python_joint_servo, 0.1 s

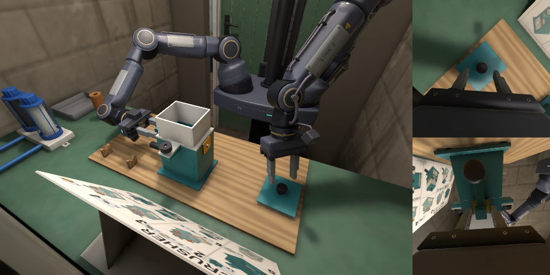R joints 44 67 30 63 34 89 56, 544 -223 137, 0 100 1, -100 0 0, 44. L joints -17 42 -5 104 -55 40 98, 511 165 78, 26 23 -94, 67 -74 0, 56. Torso joints 511. Camera 917 147 513, -68 -37 -63, -46 89 -2
right.servo_j([0.766, 1.167, 0.517, 1.102, 0.601, 1.560, 0.969])
right.gripper.move(0.044)
left.servo_j([-0.292, 0.727, -0.087, 1.814, -0.968, 0.701, 1.708])
left.gripper.move(0.056)
torso.move(0.511)

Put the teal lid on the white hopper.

left.servo_j([-0.283, 0.772, -0.105, 1.794, -0.984, 0.671, 1.727])
